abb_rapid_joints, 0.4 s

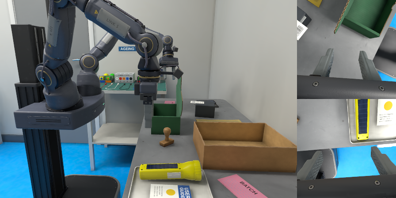R joints 17 27 -5 89 -19 59 -13, 467 -403 182, -1 1 -100, 0 -100 -1, 87. L joints 16 35 17 80 -7 62 -67, 549 207 228, 7 -39 -92, -92 -37 9, 45. Torso joints 492. Camera 507 -1002 395, -7 97 -24, 100 7 0
T_ROB_R: MoveAbsJ [17.2,27.1,-5.3,88.6,-18.6,58.6,-12.8], vmax, fine, tool0;
T_ROB_R: g_MoveTo 86.6;
T_ROB_L: MoveAbsJ [16.3,34.7,17.4,80.2,-7.5,62.5,-66.9], vmax, fine, tool0;
T_ROB_L: g_MoveTo 45.0;
Set_torso [491.8];

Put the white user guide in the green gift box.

T_ROB_R: MoveAbsJ [27.0,40.7,-5.3,71.0,-16.0,59.0,-23.7], vmax, fine, tool0;
T_ROB_R: g_MoveTo 77.6;
T_ROB_L: MoveAbsJ [20.2,43.0,23.8,72.0,-7.0,67.8,-88.2], vmax, fine, tool0;
T_ROB_L: g_MoveTo 29.6;
